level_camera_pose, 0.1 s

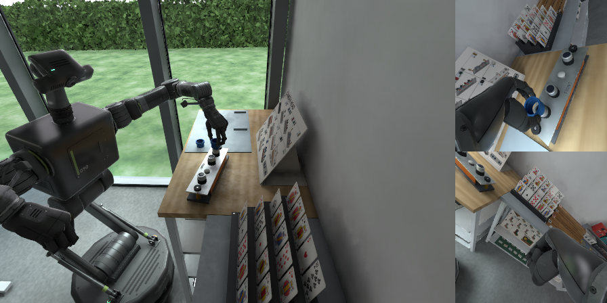R -401 487 351, 0 100 0, 100 0 0, 0, tips 21 44 80, 17 48 125, 6 43 74, -10 40 66, -22 39 59. L -68 525 882, -3 100 -1, -66 -1 75, 38, tips 15 -19 124, 24 -72 125, 6 -73 125, -10 -42 56, -22 -42 51. Base. Camera 654, -1 55 83, 100 3 0
R400622338500600500600500500000t500500500i500500500m500500500r500500500l500500500 L483631470497600499434499575038t500500500i500500500m500500500r500500500l500500500 B500500500

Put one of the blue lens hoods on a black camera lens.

L483631471497600499434499575023t502479495i499509498m500511497
